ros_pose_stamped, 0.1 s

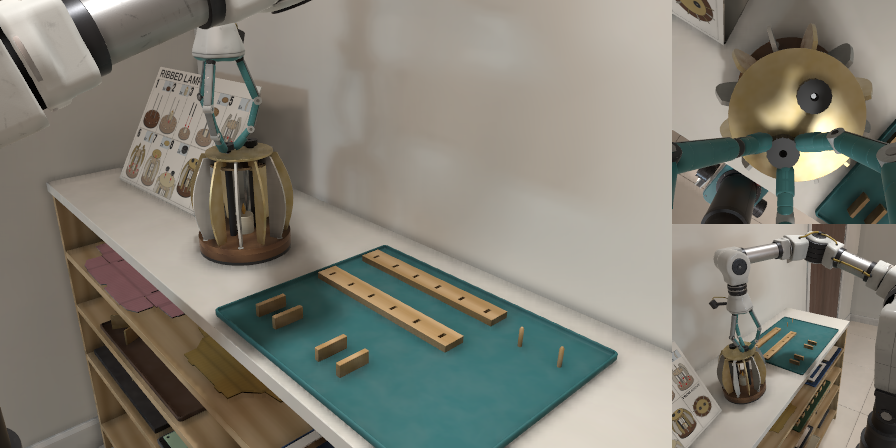R 490 149 206, 0 0 -100, 17 -99 0, 20, tips 0 -17 198, 14 9 199, -13 9 199. Base. Camera 59 -778 478, 54 75 -39, 81 -58 -1
pose: {position: {x: 0.4901, y: 0.1492, z: 0.2065}, orientation: {x: 0.996, y: 0.085, z: 0.000, w: 0.002}}
gripper: {position: 0.0201}
thumb: {thumb_x: 0.0000, thumb_y: -0.0171, thumb_z: 0.1984}
index: {index_x: 0.0135, index_y: 0.0085, index_z: 0.1988}
middle: {middle_x: -0.0134, middle_y: 0.0091, middle_z: 0.1989}
base: {forward: 0.0000, left: 0.0000, turn_left: 0.000}

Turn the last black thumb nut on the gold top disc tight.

pose: {position: {x: 0.4903, y: 0.1502, z: 0.2066}, orientation: {x: 0.972, y: -0.235, z: 0.002, w: -0.002}}
gripper: {position: 0.0055}
thumb: {thumb_x: 0.0000, thumb_y: -0.0056, thumb_z: 0.1946}
index: {index_x: -0.0013, index_y: -0.0015, index_z: 0.1928}
middle: {middle_x: 0.0006, middle_y: -0.0030, middle_z: 0.1929}
base: {forward: 0.0000, left: -0.0001, turn_left: 0.000}
